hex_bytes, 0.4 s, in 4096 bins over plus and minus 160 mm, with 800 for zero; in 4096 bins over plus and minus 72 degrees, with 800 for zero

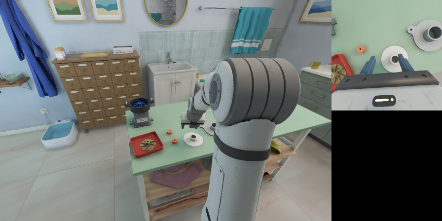R 130 505 601, -1 90 44, 100 1 0, 63. Camera 1419, 0 55 83, 100 0 0

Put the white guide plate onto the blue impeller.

6EC9409297CC7FA8666C5
